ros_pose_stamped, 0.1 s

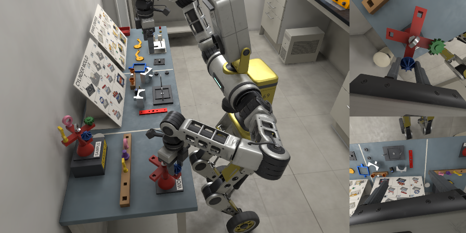R 361 -181 362, 0 0 -100, 0 100 0, 110. L 386 313 146, 0 0 -100, -81 -58 0, 36. Base. Camera 511 887 915, -17 -72 -67, -96 26 -4
right_pose: {position: {x: 0.3605, y: -0.1813, z: 0.3619}, orientation: {x: 0.000, y: 1.000, z: 0.000, w: 0.000}}
right_gripper: {position: 0.1100}
left_pose: {position: {x: 0.3863, y: 0.3127, z: 0.1456}, orientation: {x: 0.890, y: -0.456, z: 0.001, w: 0.002}}
left_gripper: {position: 0.0363}
base: {forward: 0.0000, left: 0.0000, turn_left: 0.000}

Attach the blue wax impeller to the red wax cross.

left_pose: {position: {x: 0.3863, y: 0.3127, z: 0.1356}, orientation: {x: 0.890, y: -0.456, z: 0.001, w: 0.002}}
left_gripper: {position: 0.0265}
